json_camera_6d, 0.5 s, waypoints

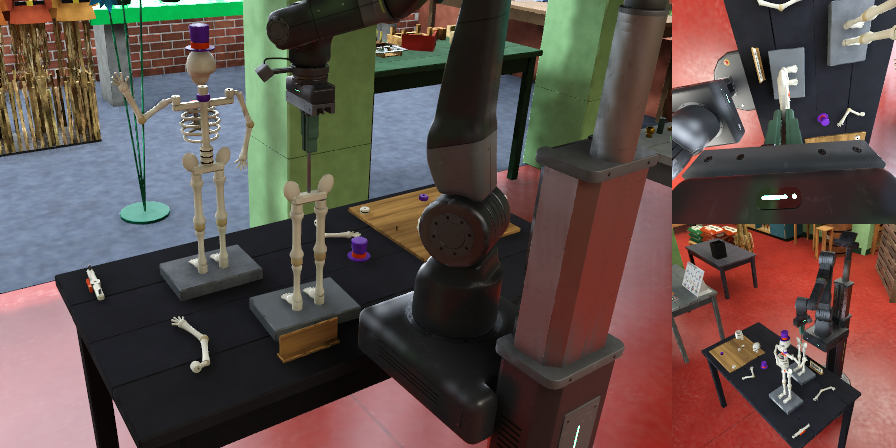R -50 -149 1274, -2 90 43, -48 -39 78, 4. Base. Camera 814, 3 -90 -44
{"arm": {"position": [-0.050, -0.149, 1.274], "rotation": [-0.876, 0.193, -0.442, -0.481, -0.390, 0.785], "gripper": 0.004}, "base": [0.000, 0.000, 0.000]}

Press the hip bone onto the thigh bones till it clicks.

{"arm": {"position": [-0.049, -0.139, 1.278], "rotation": [-0.876, 0.192, -0.442, -0.482, -0.387, 0.786], "gripper": 0.000}, "base": [0.000, 0.000, 0.000]}
